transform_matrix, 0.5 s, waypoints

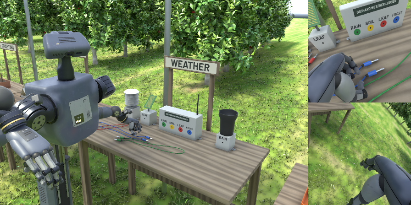R 375 -437 399, 0 0 -100, 100 0 0, 96, tips 15 -12 123, 21 106 124, 4 106 125, -13 107 122, -28 104 102. L 92 531 43, 40 -6 -91, -15 -99 0, 8, tips 17 -29 106, 18 -61 106, 6 -43 73, -10 -40 65, -21 -39 59. Base. Camera 914 -845 807, -43 84 -32, 89 46 0
right matrix: 0.000 1.000 0.000 0.375 1.000 0.000 0.001 -0.437 0.001 0.000 -1.000 0.399; gripper: 0.096; thumb: 0.015 -0.012 0.123; index: 0.021 0.106 0.124; middle: 0.004 0.106 0.125; ring: -0.013 0.107 0.122; little: -0.028 0.104 0.102
left matrix: 0.903 -0.145 0.404 0.092 -0.134 -0.989 -0.057 0.531 0.408 -0.003 -0.913 0.043; gripper: 0.008; thumb: 0.017 -0.029 0.106; index: 0.018 -0.061 0.106; middle: 0.006 -0.043 0.073; ring: -0.010 -0.040 0.065; little: -0.021 -0.039 0.059
base: 0.000 0.000 0.000

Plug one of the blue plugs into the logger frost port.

right matrix: 0.000 1.000 0.000 0.375 1.000 0.000 0.000 -0.436 0.000 0.000 -1.000 0.399
left matrix: 0.903 -0.145 0.404 0.112 -0.133 -0.989 -0.057 0.534 0.408 -0.002 -0.913 0.028; gripper: 0.012; thumb: 0.017 -0.028 0.106; index: 0.017 -0.066 0.107; middle: 0.006 -0.043 0.075; ring: -0.010 -0.041 0.066; little: -0.021 -0.040 0.058
